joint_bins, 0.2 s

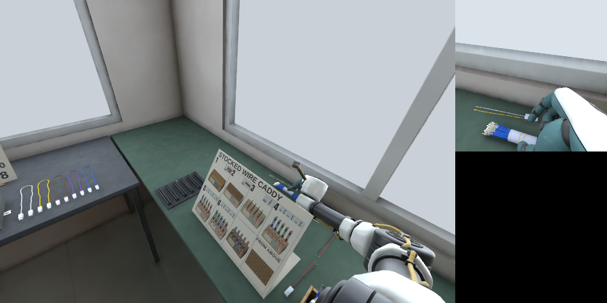R joints -11 60 68 16 -32 118, 387 -744 835, 59 0 -81, 0 -100 0, 19, tips 15 23 124, 15 70 125, 6 43 74, -10 40 66, -22 39 60. Torso joints 349. Base. Head -40 32. Camera 75 -65 1470, 63 -55 -55, -64 -76 2

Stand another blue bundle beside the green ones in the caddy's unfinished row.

148 113 111 124 132 107 50 128 128 128 128 128 128 128 128 128 128 128 128 128 128 128 128 128 128 128 128 128
